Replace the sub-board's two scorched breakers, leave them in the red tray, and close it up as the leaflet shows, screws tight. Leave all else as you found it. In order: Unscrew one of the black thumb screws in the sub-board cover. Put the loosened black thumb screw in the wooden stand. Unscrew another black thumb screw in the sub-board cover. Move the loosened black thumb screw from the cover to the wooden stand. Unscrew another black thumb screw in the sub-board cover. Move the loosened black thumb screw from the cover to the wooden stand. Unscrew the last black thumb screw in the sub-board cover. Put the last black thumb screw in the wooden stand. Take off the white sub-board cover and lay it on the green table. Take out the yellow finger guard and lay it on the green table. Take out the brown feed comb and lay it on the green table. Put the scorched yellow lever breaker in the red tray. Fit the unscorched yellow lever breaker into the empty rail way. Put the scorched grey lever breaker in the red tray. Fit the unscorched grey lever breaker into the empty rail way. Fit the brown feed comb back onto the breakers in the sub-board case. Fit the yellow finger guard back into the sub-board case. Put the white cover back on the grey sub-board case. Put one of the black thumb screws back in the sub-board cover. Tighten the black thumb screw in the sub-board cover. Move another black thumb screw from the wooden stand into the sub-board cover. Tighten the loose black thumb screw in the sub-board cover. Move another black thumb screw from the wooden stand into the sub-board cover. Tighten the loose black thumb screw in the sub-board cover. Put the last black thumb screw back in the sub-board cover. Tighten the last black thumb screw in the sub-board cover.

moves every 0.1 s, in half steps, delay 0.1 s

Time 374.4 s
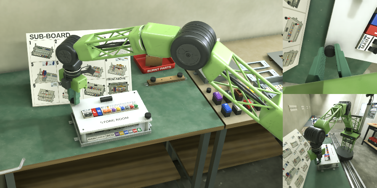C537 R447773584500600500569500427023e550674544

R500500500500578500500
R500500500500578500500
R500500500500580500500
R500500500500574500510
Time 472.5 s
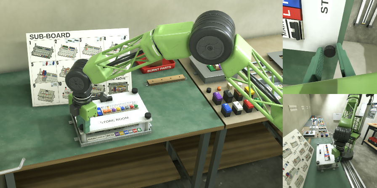C537 R461773546500600500577500436030e559653522

R500500500500422500500
R500500500500422500500
R500500500500422500500
R500500500500420500500
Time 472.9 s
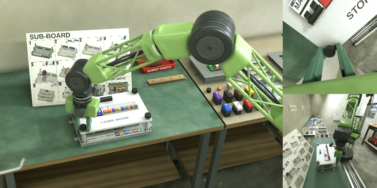C537 R461773546500600500600500491030e559653522

R500500500500420500500
R500500500500422500500
R500500500500422500500
R500500500500422498500
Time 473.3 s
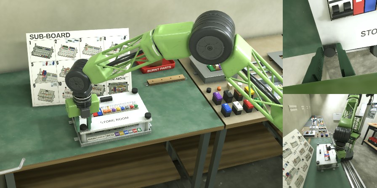C537 R461773546500600500587500550030e559654522

R500500500500422498500
R500500500500420500500
R500500500500420500500
R500500500500422500500
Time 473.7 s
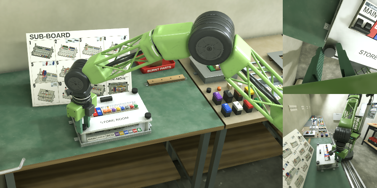C537 R461773546500600500543500591030e559654522

R500500500500422500500
R500498500500420500500
R500500500500420500500
R500502500500422500500
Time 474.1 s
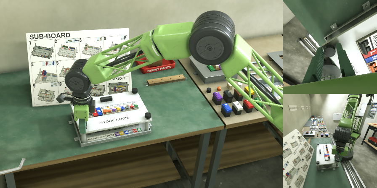C537 R461773546500600500483500599030e559654522

R500500500500422500500
R500500500500422500500
R500500500500422500500
R500500500500420500500
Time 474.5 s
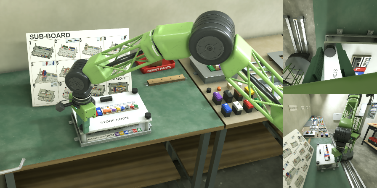C537 R461773546500600500430500571030e559654522

R500500500500420500500
R500500500500422500500
R500500500500422500500
R500500500500422500500
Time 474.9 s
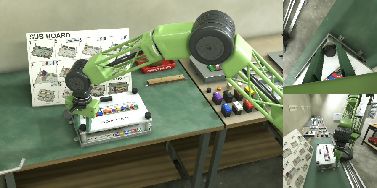C537 R461773546500600500402500518030e559653522

R500500500500422500500
R500500500500420500500
R500500500500420500500
R500500500500422500500
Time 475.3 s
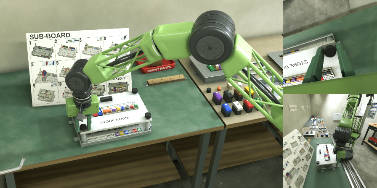C537 R461773546500600500409500459030e559653522

R500500500500422500500
R500500500500422500500
R500500500500426500500
R500500500500454500500
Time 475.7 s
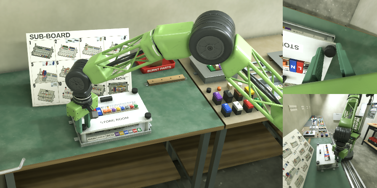C537 R461773546500600500448500414030e559653522

hold
hold
hold
R500500500500534500480
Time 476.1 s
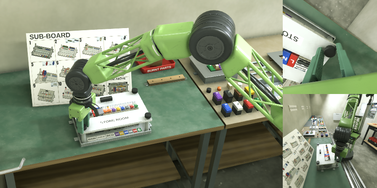C537 R461773546500600500460500408030e559653522

R500500500500568500500
R500500500500578500500
R500500502500578500500
R500500502500578500500
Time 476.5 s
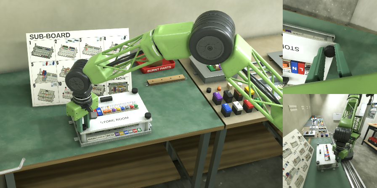C537 R461773545500600500422500437023e559653522

R500500502500580500500
R500500500500580500500
R500500500500578500500
R500500502500578500500
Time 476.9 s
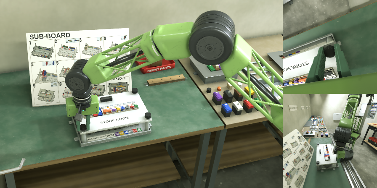C537 R460773545500600500400500493022e559654522

R500500502500580500500
R502500502500580500500
R502500502500578500500
R502500500500578500500
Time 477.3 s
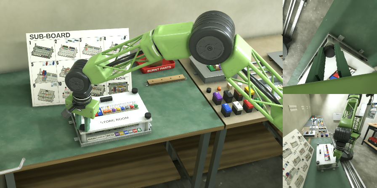C537 R460773545500600500414500552022e559654522

R502500500500580500500
R502500500500580500500
R502500500500578500500
R502500500500578500500
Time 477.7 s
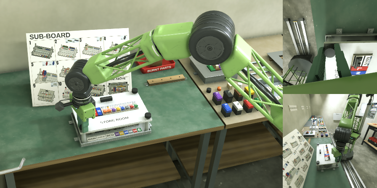C537 R460773546500600500459500591022e559654522

R502500500500580500500
R502500500500580500500
R502500500498578500500
R502500500498578500500
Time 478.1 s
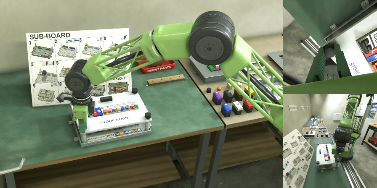C537 R460773546500600501519499598022e559654522

R502500500500580500500
R502500500500580500500
R502500498500578500500
R502500500500578502500
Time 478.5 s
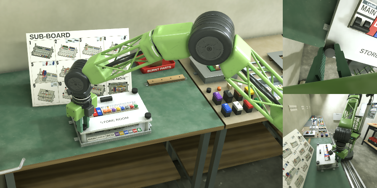C537 R460773546501600500572499569022e559654522

R502500500500578502500
R500500500500580500500
R500500498500580502500
R500500498500578502500
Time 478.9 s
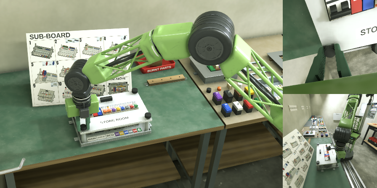C537 R460773546501600500599499516022e559654522

R500500500500578500500
R500500500500580500500
R500500500500580502500
R500500500500578502500
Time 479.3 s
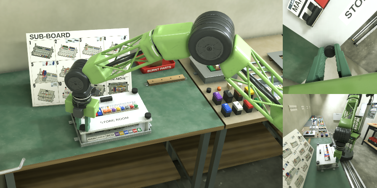C537 R461773546501600500593499463022e559654522

R500500500500578500500
R500500500500578500500
R500500500500580502500
R500500500502580500500
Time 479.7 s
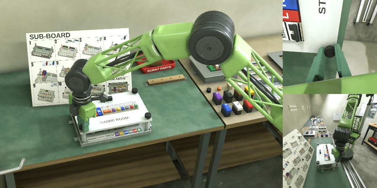C537 R461773546500600499549499413022e559654522

R500500500502578500500
R500500500500572500510
R500498500500546500508
R500500500502516500500
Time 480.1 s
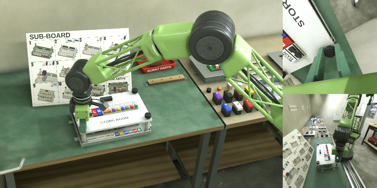C537 R461773546500600499500499400027e559654522

R500500500
hold
hold
hold
R500500500500466500500
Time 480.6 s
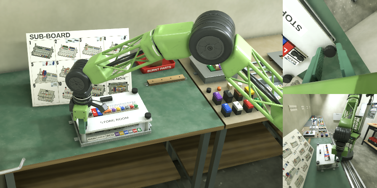C537 R461773546500600500493500400031e559653522

R500500500500432500500
R500500500500422500500
R500500500500420500500
R500500500500420500500
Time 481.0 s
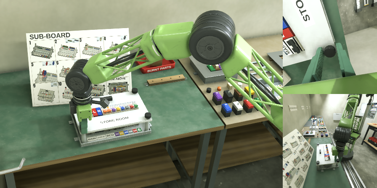C537 R461773546500600500540500408031e559653522

R500500500500422500500
R500500500500422500500
R500500500500422500500
R500500500500420500500
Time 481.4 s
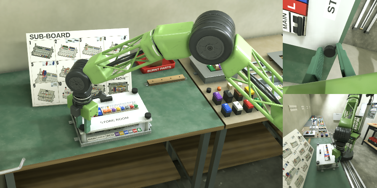C537 R461773546500600500585500448031e559653522

R500500500500420498500
R500500500500422498500
R500500500500422500500
R500500500500422500500
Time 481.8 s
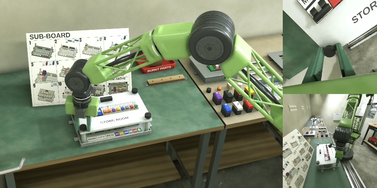C537 R461773546500600500600500499031e559654522

R500500500500420500500
R500500500500420500500
R500500500500422500500
R500500500500422500500
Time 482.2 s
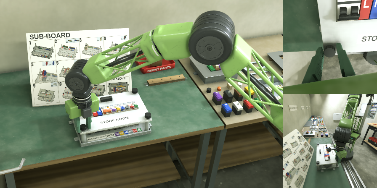C537 R461773546500600500578500562031e559654522

R500500500500422500500
R500498500500420500500
R500500500500420498500
R500502500500422498500
